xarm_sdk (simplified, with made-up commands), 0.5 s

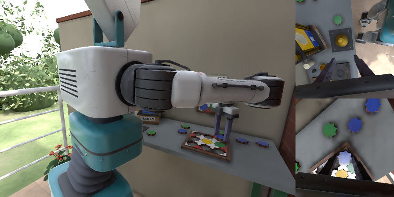R 574 -229 42, 0 0 -100, -47 -88 0, 57. L 298 267 190, 0 0 -100, -95 -30 0, 70. Base. Camera -179 -454 390, 67 71 -22, 73 -69 2
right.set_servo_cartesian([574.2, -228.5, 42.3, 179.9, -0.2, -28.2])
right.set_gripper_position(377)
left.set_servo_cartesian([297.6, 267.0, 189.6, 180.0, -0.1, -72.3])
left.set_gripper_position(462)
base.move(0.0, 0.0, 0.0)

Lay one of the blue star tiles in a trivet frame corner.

right.set_servo_cartesian([573.7, -228.6, 32.2, 179.9, -0.2, -28.2])
right.set_gripper_position(477)
left.set_servo_cartesian([297.6, 267.0, 189.6, 179.9, 0.0, -72.3])
